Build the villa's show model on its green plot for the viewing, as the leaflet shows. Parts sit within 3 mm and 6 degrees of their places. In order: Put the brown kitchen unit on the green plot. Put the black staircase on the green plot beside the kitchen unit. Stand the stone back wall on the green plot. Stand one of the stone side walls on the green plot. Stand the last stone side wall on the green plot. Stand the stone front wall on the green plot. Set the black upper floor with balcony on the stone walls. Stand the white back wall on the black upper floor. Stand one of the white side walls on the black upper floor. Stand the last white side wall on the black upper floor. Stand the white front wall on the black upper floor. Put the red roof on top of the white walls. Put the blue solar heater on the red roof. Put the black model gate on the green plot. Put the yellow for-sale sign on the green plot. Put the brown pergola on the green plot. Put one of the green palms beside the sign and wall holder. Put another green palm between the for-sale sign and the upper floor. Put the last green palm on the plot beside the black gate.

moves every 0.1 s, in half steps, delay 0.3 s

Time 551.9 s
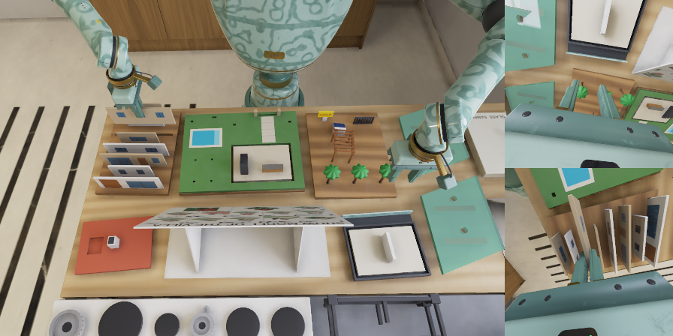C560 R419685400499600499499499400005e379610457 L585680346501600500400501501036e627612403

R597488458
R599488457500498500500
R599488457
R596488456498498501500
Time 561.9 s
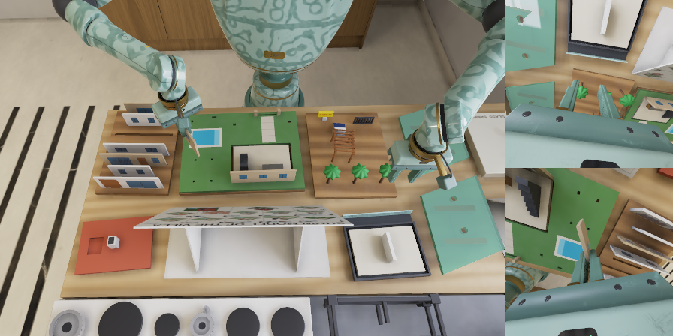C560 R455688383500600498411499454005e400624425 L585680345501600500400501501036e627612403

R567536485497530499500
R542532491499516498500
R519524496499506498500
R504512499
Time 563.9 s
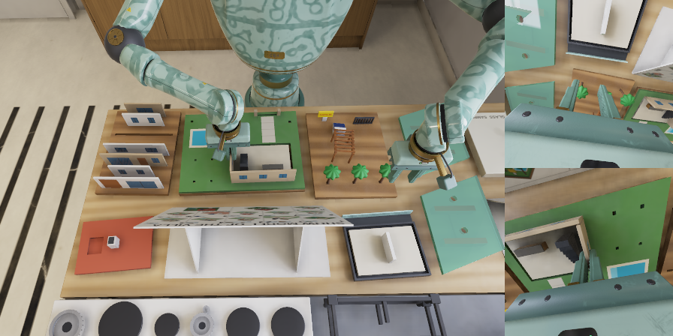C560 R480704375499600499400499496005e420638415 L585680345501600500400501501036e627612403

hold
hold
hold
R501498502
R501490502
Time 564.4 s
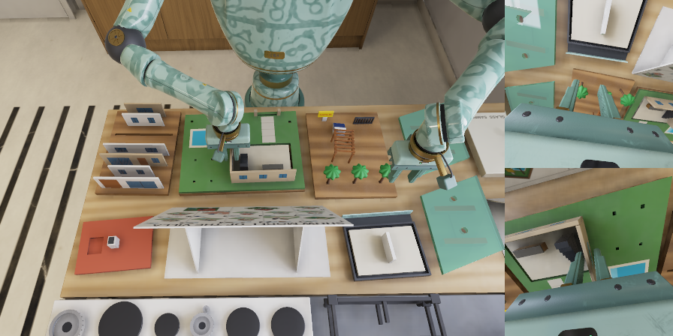C560 R480705375499600500400499496020e420638415 L585680345501600500400501501036e627612403

R498478501
R498460501
R498444501
R485446510500504500500
R467458523500510500500
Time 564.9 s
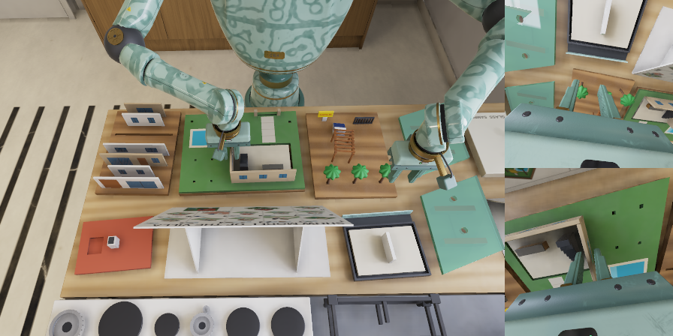C560 R480701375499600499400499496020e419635414 L585680345501600500400501501036e627612403

R444472538500526500500
R425482549500546500500
R416492558503558501500
R414498559503562501500
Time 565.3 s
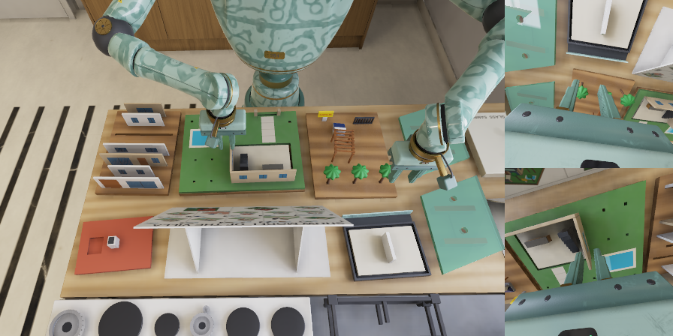C560 R475691379499600499400499503020e411630418 L585680345500600501400500501036e627612403

R414500559500564500500
R413502560500566500500
R413504560501564502500
R411504558501564502500
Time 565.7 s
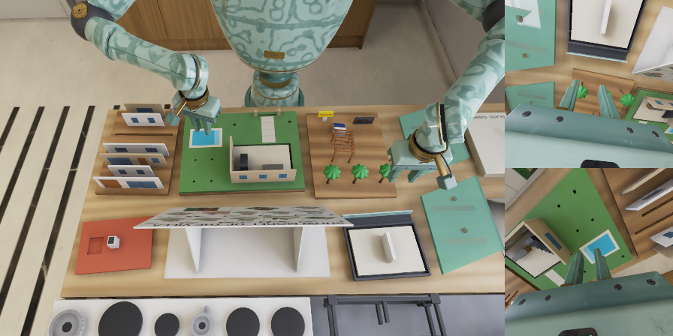C560 R459689389499600499408500540020e398631429 L585680345500600500400500501036e627612403

R413502557500564500500
R414502559500564500500
R414506559503564501500
R414510559503562501500
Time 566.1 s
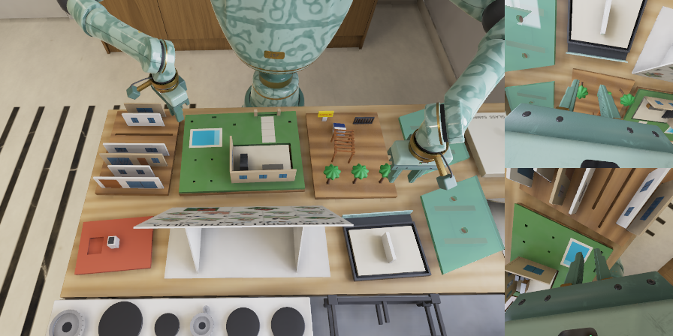C560 R439690403499600499439500579020e385628451 L585680345500600500400500501036e627612403

R424514552500550500500
R436520544498534501500
R457524529500520500500
R477522516
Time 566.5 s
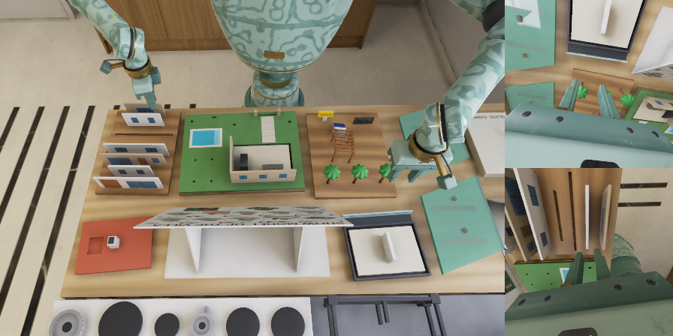C560 R417692417499600500488500599020e377613475 L585680345500600500400500501036e627612403

R492514506
R498504501501500502500
hold
hold
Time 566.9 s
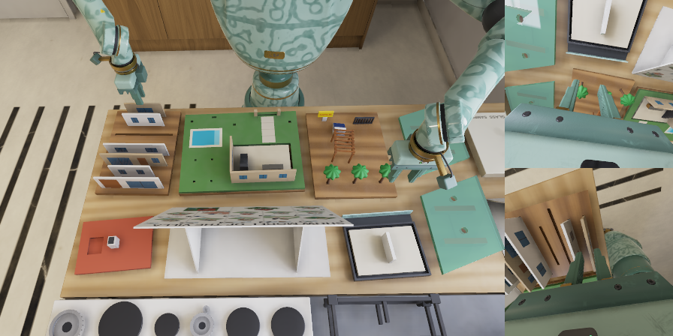C560 R409697423500600499501501600020e377609479 L585680345501600500400501500036e627612403

R500508500
R500518500
R501532502
R501540502
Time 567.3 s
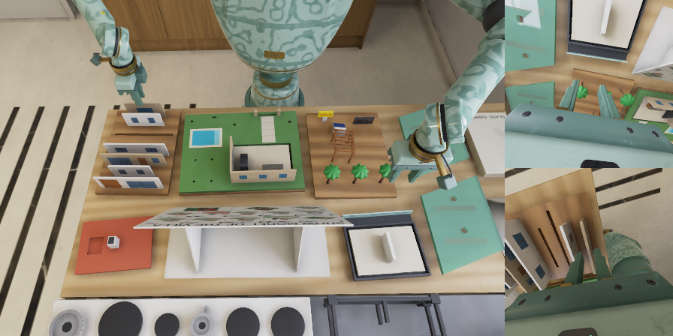C560 R409697423499600500501500600020e377609478 L585680345501600500400501501036e627612403

R500534500
R500520500
R501512502
R500506500499500498500
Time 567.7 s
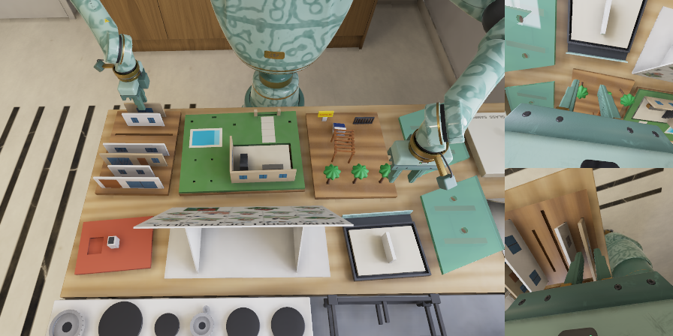C560 R409705423499600500501500600020e377614476 L585680345501600500400501501036e627612403

hold
hold
hold
R501498502500500500480
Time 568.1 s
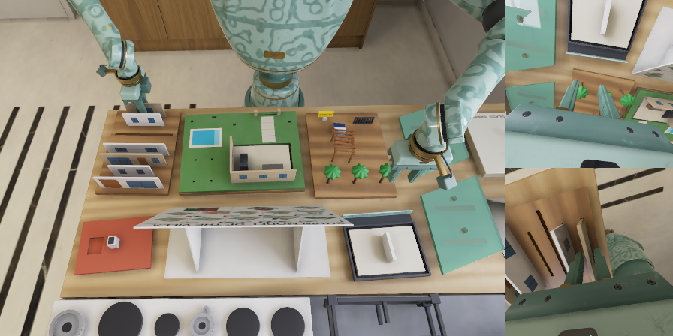C560 R409707422500600499501501600020e377615476 L585680345501600500400501501036e627612403

hold
hold
R498500501
hold
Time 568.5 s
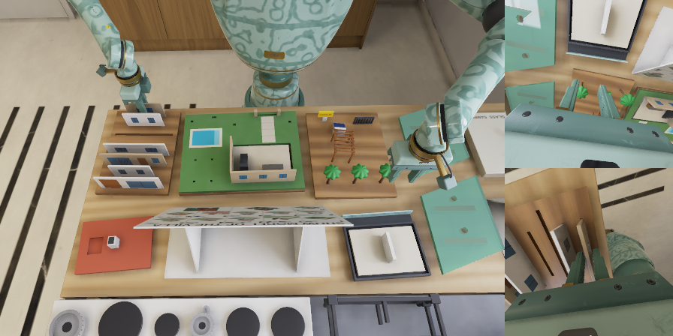C560 R409707423500600499501501600005e377615476 L585680345501600500400501501036e627612403

hold
R500500500
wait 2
R500488500
R500474500
R504450499500498500500
R511430498500494500500
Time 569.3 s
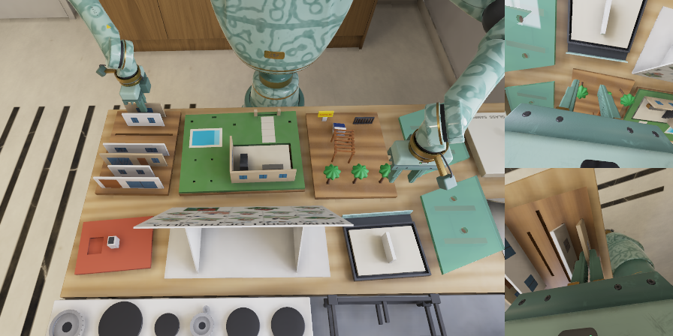C560 R409707423500600500501500600005e377614476 L585680345501600500400501501036e627612403

R523418491500488500500
R539416486501480502500
R560428478501470502500
R577448471500464500500
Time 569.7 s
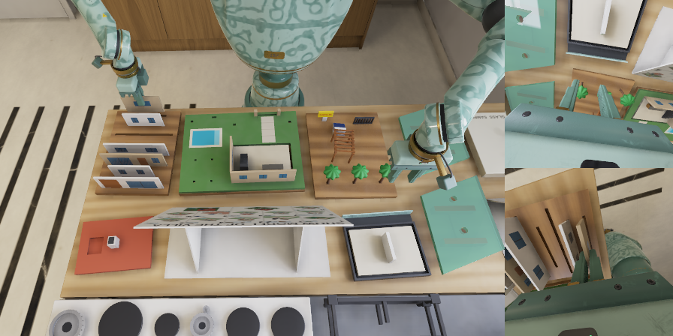C560 R411694422499600499498501600005e377608478 L585680345501600500400501501036e627612403

R590468465500462500500
R596486463500460500500e525568405
R596498463500460500500
R598500462500460500500
